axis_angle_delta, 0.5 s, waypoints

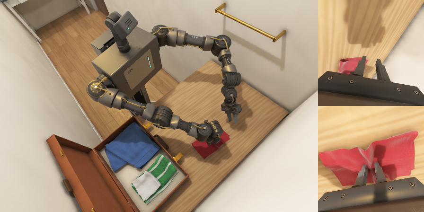R 661 20 794, 4 -1 -100, 23 97 0, 22. L 691 197 867, 49 -25 -83, 86 2 50, 29. Base. Camera 749 -359 1927, -41 28 -87, 74 66 -14

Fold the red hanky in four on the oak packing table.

right position: -0.1 -0.1 -0.4; gripper: 1.8
left position: 0.1 0.0 -0.1; rotation: -0.24 0.97 -0.02 0.1
base: 0.0 0.0 0.0
